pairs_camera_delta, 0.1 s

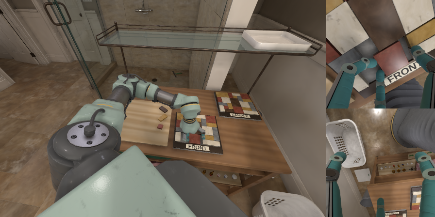R 432 299 247, 0 70 72, -68 -53 51, 142, tips 0 -82 147, 71 41 147, -71 41 147. L 145 156 672, 15 71 69, 98 -1 -21, 56, tips 0 73 146, 15 -9 146, -15 -9 147. Base. Head 47 46. Camera 622, 0 -70 -72

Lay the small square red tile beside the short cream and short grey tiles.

R: position x=+1 y=+0 z=+0 rotation rx=+0.0 ry=+0.0 rz=+0.0 | L: position x=+12 y=+1 z=-1 rotation rx=+0.0 ry=+0.0 rz=+0.0 grip=-1 thumb thumb_x=+0 thumb_y=+0 thumb_z=+0 index index_x=+0 index_y=+0 index_z=+0 middle middle_x=+0 middle_y=+0 middle_z=+0 | base forward=+0 left=+0 turn_left=+0.0
